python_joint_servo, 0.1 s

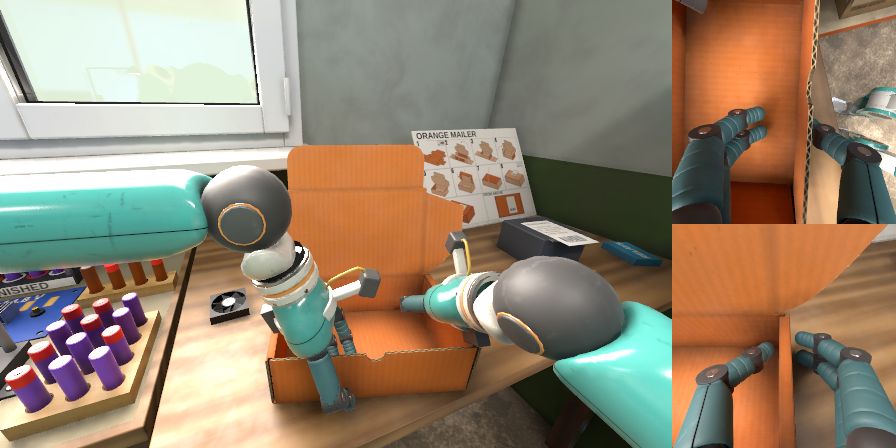R joints 29 16 -29 103 -5 -62 118, 548 -80 40, 76 15 -63, 25 -97 7, 23, tips 0 -19 144, 12 20 146, -12 21 146. L joints 56 42 -60 108 55 -70 84, 412 42 23, 11 -34 -93, -97 -23 -3, 41, tips 0 30 145, 12 -29 147, -12 -27 146. Torso joints 457. Base. Head 9 24. Camera 196 15 317, 90 15 -40, 16 -99 0
right.servo_j([0.504, 0.276, -0.511, 1.797, -0.095, -1.075, 2.062])
right.gripper.move(0.023)
right.move_thumb(0.000, -0.019, 0.144)
right.move_index(0.012, 0.020, 0.146)
right.move_middle(-0.012, 0.021, 0.146)
left.servo_j([0.973, 0.732, -1.040, 1.892, 0.968, -1.214, 1.466])
left.gripper.move(0.041)
left.move_thumb(0.000, 0.030, 0.145)
left.move_index(0.012, -0.029, 0.147)
left.move_middle(-0.012, -0.027, 0.146)
torso.move(0.457)
base.move(0.000, 0.000, 0.000)
head.move(0.163, 0.413)

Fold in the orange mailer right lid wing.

right.servo_j([0.544, 0.350, -0.489, 1.879, 0.098, -1.160, 1.964])
right.gripper.move(0.026)
right.move_thumb(0.000, -0.023, 0.145)
right.move_index(0.012, 0.023, 0.147)
right.move_middle(-0.012, 0.024, 0.147)
left.servo_j([0.963, 0.720, -1.047, 1.852, 0.994, -1.193, 1.436])
left.gripper.move(0.046)
left.move_middle(-0.012, -0.036, 0.150)
